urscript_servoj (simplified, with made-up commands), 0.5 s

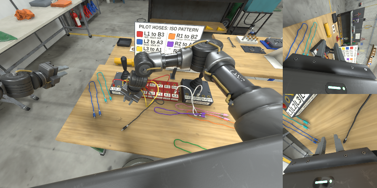R joints 84 13 -99 99 -62 -11 29, 496 3 135, 9 31 -95, -57 -76 -31, 27. L joints 89 65 -102 116 -15 -28 -19, 635 302 304, 83 -35 -44, 20 -56 81, 27. Torso joints 806. Base. Head -10 53. Camera 123 -13 693, 59 -11 -80, -18 -98 0
right: servoj([1.4621, 0.2248, -1.7239, 1.7313, -1.0828, -0.1991, 0.5046])
right: rq_move(192)
left: servoj([1.5463, 1.1318, -1.7773, 2.0311, -0.2570, -0.4916, -0.3305])
left: rq_move(192)
set_torso([0.806])
set_base([0.000, 0.000, 0.0000])
set_head([-0.1810, 0.9260])

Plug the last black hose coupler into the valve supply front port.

right: servoj([1.2051, 0.3129, -1.5944, 1.6494, -0.9592, 0.1554, 0.6114])
set_base([0.000, 0.000, -0.0001])
